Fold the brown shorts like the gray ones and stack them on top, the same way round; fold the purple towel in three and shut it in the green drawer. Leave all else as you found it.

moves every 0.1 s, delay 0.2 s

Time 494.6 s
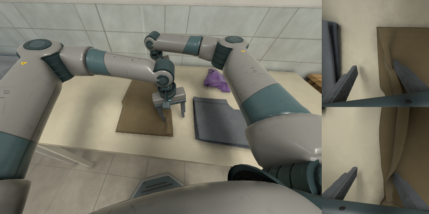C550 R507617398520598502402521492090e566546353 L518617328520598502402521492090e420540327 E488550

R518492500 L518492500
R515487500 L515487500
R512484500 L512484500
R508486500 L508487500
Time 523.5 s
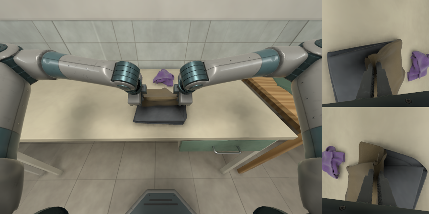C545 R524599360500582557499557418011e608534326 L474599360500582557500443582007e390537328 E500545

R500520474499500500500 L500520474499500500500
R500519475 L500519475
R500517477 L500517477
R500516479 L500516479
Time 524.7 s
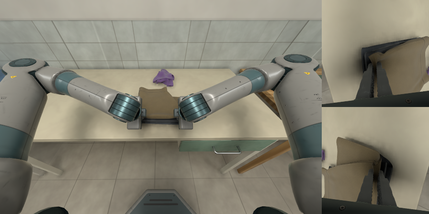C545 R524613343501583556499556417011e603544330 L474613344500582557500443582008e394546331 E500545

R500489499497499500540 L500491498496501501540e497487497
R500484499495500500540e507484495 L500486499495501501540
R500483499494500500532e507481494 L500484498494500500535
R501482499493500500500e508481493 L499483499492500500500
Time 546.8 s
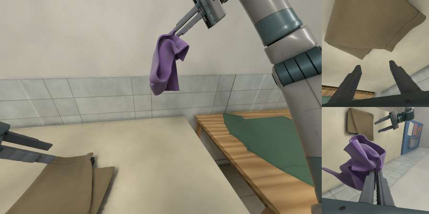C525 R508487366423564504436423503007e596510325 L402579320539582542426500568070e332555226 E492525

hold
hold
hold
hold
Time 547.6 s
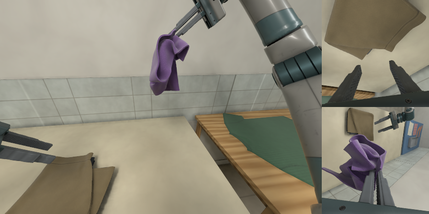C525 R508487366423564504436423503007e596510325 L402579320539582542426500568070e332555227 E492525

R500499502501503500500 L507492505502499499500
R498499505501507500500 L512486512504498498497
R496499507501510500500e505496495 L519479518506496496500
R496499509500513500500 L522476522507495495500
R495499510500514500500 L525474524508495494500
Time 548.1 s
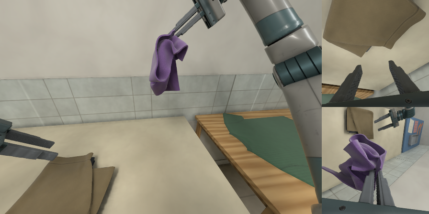C525 R507487367424564509436423507007e597509324 L406575324540579546425500566067e332555229 E492525

R494499511500516500500 L528472526509494494495e503489524
R493498512500517500500 L531471527510494493500
R492499514500518500500 L534470528511493493500
R492498514500519500500 L537469529511493493500
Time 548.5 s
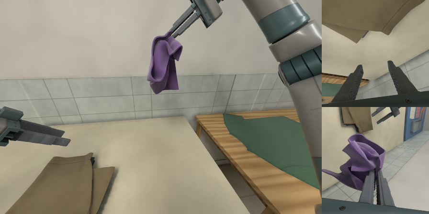C525 R505487371426564521438423517007e598507322 L413567331541573555421499561062e333552237 E492525

R491499515501520500500 L539469529512493493495
R491498516501521501500 L542469529512493492500
R491499516501522501500 L544470528513493492500
R490498516500522501500 L547471527513492491500
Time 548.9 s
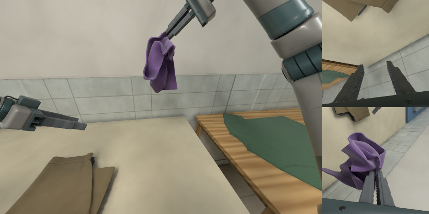C525 R501487376432564536443423530007e597504321 L425558341542562566416498554057e335548248 E492525

R490498516500522500500 L548472525513492491496e517484545
R490498517500522500500 L551473523513492492500
R490498517500523500500e481481493 L552474522513492494500
R490498517501523500500e478481493 L553476520513492495500
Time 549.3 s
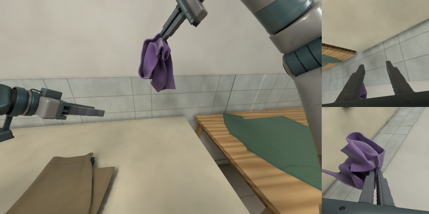C525 R498486382443564551452423542007e593499319 L440549349541549577412500547053e340543262 E492525

R490498516501523501500e475481493 L554477520513492495496
R491498516501522501500e473483495 L554478518513492495500
R491498515501521501500 L554479518512492496500
R491498515500520500500 L553481516512492496500
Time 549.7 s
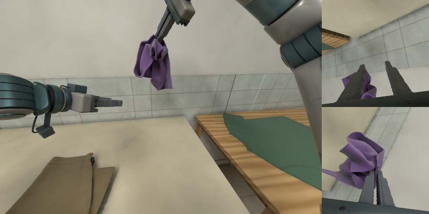C525 R494486388459564565466423554007e586493317 L459541357535534588407498537049e352537282 E492525

R492498514500520500500 L552482515511492496497
R492499513500519500500 L550484513511493496500
R492498513501518500500 L548486511510493496500e559491547
R492498511501516500500 L545488510510493497500e558492541
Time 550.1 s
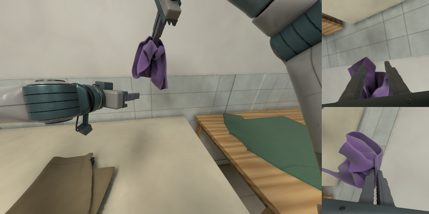C525 R491486393472564571476424560007e576488315 L473537361529523593405499530046e370532301 E492525

R493498510501515500500 L543489508509494497500e556492535
R494499510501514500500 L539491506508495498500e552494529
R495499508500512500500 L535492505507495498497e546495524
R496499505500508500500 L524495503
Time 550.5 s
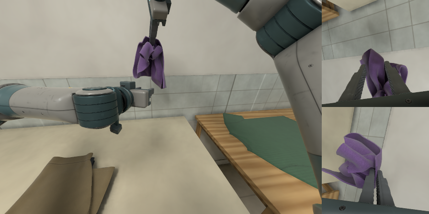C525 R489486397485564575487423563006e565486314 L487534365523513596403499523046e389529312 E492525

L513497501503498499500
R500498500501502501500
hold
hold
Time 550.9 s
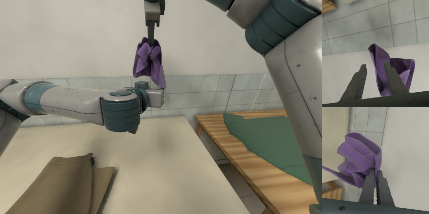C525 R488486398490564576491423564006e561485314 L493532366520509598402500520043e397528316 E492525

hold
hold
hold
R500499498
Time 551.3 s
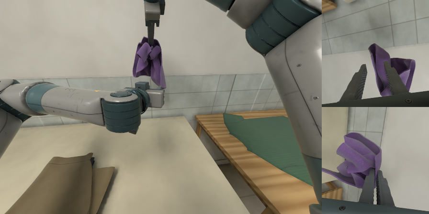C525 R488486399490564576491423563006e561485314 L493532366520509598402500520043e397528316 E492525

hold
R499499498
R499499498
hold
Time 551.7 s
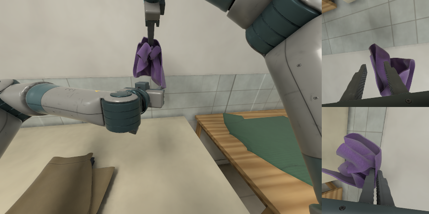C525 R488486398490564576491423563006e561485314 L493532366520509598402500520043e397528316 E492525

hold
L500499499
hold
hold
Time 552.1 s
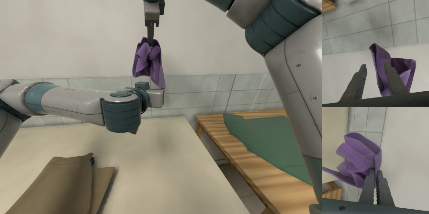C525 R487486398490564576491423563006e561485314 L493532366520509598402500520043e397528316 E492525

hold
hold
L500499498
hold
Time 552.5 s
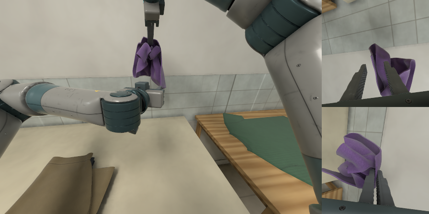C525 R487486398490564576491423563006e561485314 L493532366520509598402500520043e397528316 E492525

hold
hold
hold
hold
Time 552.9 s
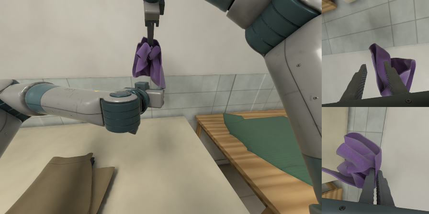C525 R487486398490564576491423563006e561485314 L493532366520509598402500520043e397528316 E492525

hold
hold
hold
hold
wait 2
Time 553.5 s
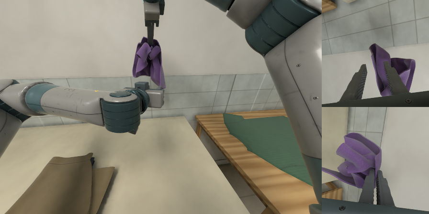C525 R487486398490564576491423563006e561485314 L493532366520509598402500520043e397528316 E492525

L503498506498501500500
L506498513495501501496
L509497521493502501500
L511497525491502502497
L512497529490503502500
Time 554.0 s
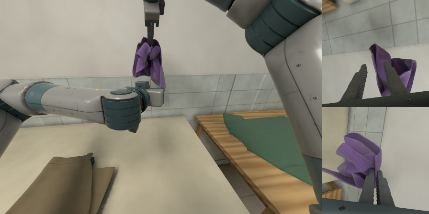C525 R487486398490564576491423563006e561485314 L494532368521512597402500521039e397528316 E492525

L512497532489503502497e505496501
L512498533490503502500e505496501
L511499533491503502500
L510503532
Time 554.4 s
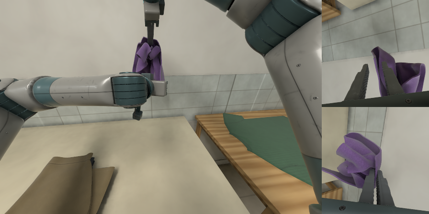C525 R487486398490564576491423563006e561485314 L498532378523523595403500523033e399526317 E492525

L509505530
L508508527
L506508522
L503506514
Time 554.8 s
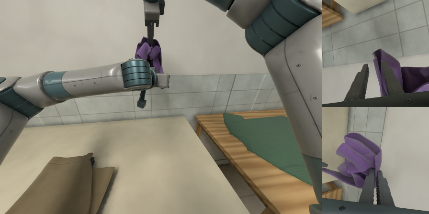C525 R487486398490564576491423563006e561485314 L501533388524529592403500526033e402528318 E492525

L502502507
hold
hold
hold
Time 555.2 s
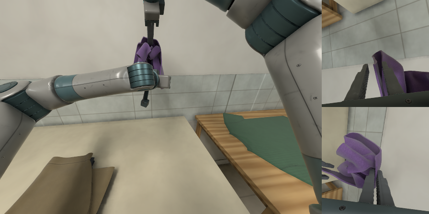C525 R487486398490564576491423563006e561485314 L502535393525529592403500526033e403530319 E492525

hold
hold
hold
L500499498
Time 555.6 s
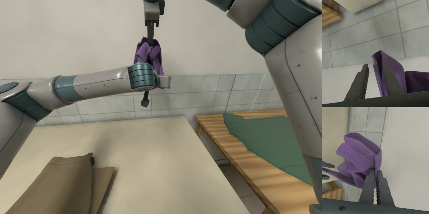C525 R487486398490564576491423563006e561485314 L502535394525529592403500526033e403530319 E492525

L500499498500500500467
hold
hold
hold
hold
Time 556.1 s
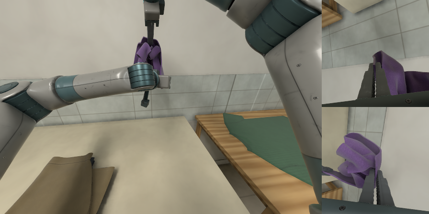C525 R487486398490564576491423563006e561485314 L502535394525529592403500526003e403530319 E492525

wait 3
R505494493499498500539
R510489487499495499500 L500499499500500501500
R516487483498493497500 L500499498500501503500
R520490483497490495507 L500498498499502505500
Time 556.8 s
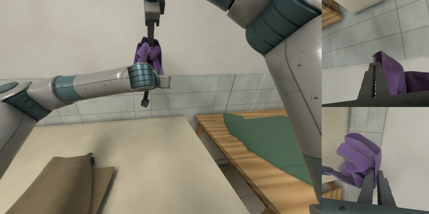C526 R488485397489564576490423563039e562484313 L502535394525529592403500526003e404530319 E492525

R524493484497489493500 L498497497499503506500
R527495486496488492500e524500497 L496495497499503507500
R531496487496487492500e526501497 L495495496499504508500
R534496487495486492500 L494493495500504508500
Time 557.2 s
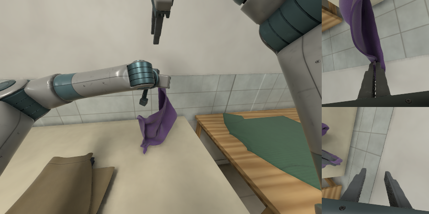C525 R495482392484567572478426564046e569484312 L502535393525532591404495528003e402528319 E492525

R537496487495485491503 L493493494499504508500
R538496487495485490500 L492492494499504509500e492487491
R538497488495484490500 L491491494499504509500e491485490
R537498488496483490500 L491491493499505510500e492485490
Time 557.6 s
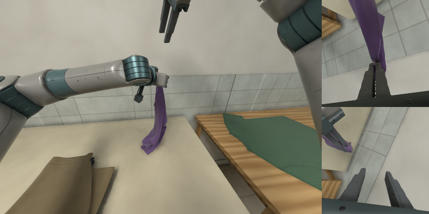C525 R507481389480573566461433563049e578485311 L499533392526535590406486532003e400525316 E492525

R536498488497483489500 L491490493499505511500
R533500487498483489500 L491490494498505512500
R530502487501483488500 L491488494498506513500
R528504487503482487500 L491487493498506514500
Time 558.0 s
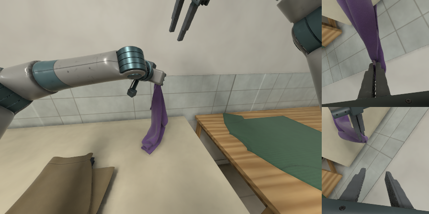C525 R518481385477578559442441556049e585486310 L497530390526539588410476537003e398519313 E492525

R528507487506482487500 L491485492498507514500
R528510487506482487500 L491483491498507515500
R528513488507482487500 L491482491498507515500
R527516488507481486500e534516496 L491480491498507516500
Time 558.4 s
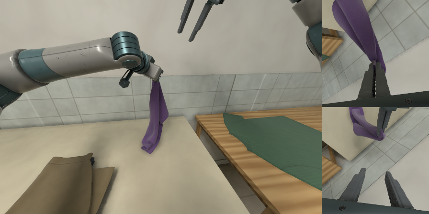C525 R527483381476578558424448539049e595489309 L494526389526545585418464544003e396514310 E492525

R526519488507481486500e534517496 L490479491498507516500
R524521488507481486500e534519496 L490478491498507516500
R522523488507481486500e532521497 L491478490498507516500
R519525489507480486500 L491478490498508516500
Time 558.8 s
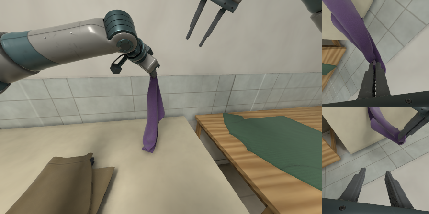C525 R536489378476577559411458518049e606495307 L491520386524552582429451551003e397507306 E492525

R516526489506480486500 L492477490498508516500
R513526489506480487500 L492478491498507515500
R509526489507481488500 L493478491499507515500
R506526489508482489500 L494480491499507515500
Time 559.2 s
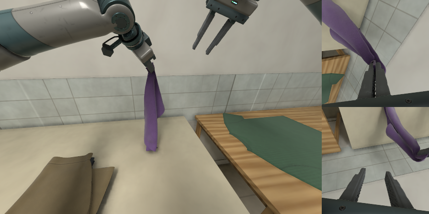C525 R542497375475576560404472495049e616502306 L488513384521557579444441558003e398501303 E492525

R503527489510482493500 L494480491499507515500
R500527489512482498500 L494481492498506514500
R499528489513482501500 L495481492498506514500
R498530490513482503497e538542487 L496482492498506513500e513485493
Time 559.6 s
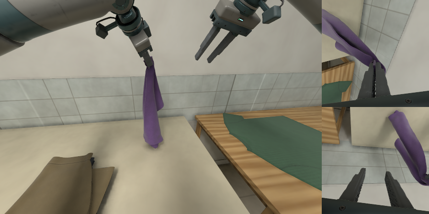C525 R543506372469572562405483473049e625511305 L487507381517562577458434563003e402497300 E492525

R496531490513483503497 L497483492499506513500
R495532490512483503500 L495483492499506512500
R493532490512484503500 L495484492499506512500
R492532491512484503500 L495484493499505512500
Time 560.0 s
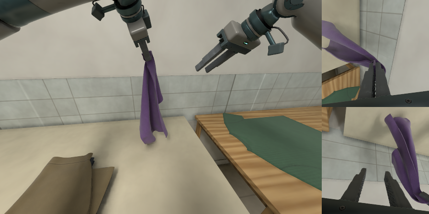C525 R542516369455561565413486453046e637524300 L486502379513566574473430566003e405492298 E492525

R491532491512485503500 L497485493499505511500
R491532491511486503500 L497486494499505511500
R490531491510486503500 L497486494499505510500
R489530492510487503500 L497487494499504510500
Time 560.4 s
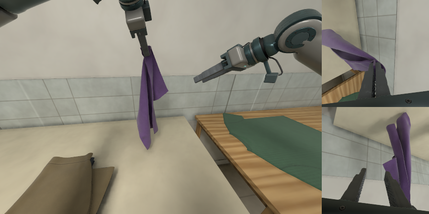C525 R540527367443551564422490438046e645537295 L485497378509568573485429569003e409488296 E492525

R489529493509488502500 L498488494499504509500
R489528493509489502497 L498488494499504509500
R489526493508489502500 L498489495499504508500
R489523494508490502500 L498489495499503507500
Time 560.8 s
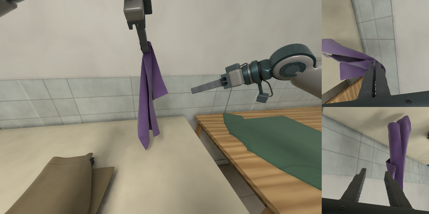C525 R537537365433543561432496427043e650546291 L484494376505570571496429570003e413486295 E492525

R491516495 L499493496500502505500
hold
hold
hold
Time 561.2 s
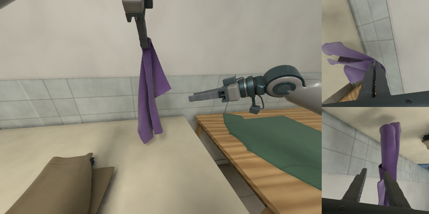C525 R534543364427538557438500421043e652550288 L484491376503571571503429571003e415484294 E492525

hold
hold
hold
hold
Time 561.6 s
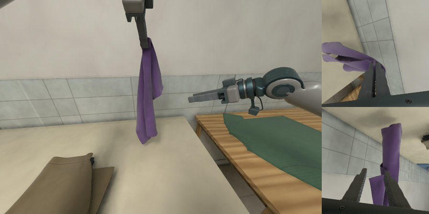C525 R534543364427538557438500421043e652551288 L484491375503571571503429571003e415484294 E492525

hold
L498498498
R498499500 L497498498
hold
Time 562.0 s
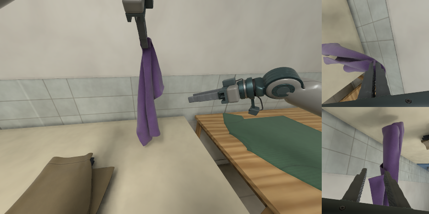C525 R534543364427538557438500421043e652551288 L484491375503571571503429571003e415484294 E492525

hold
hold
hold
hold
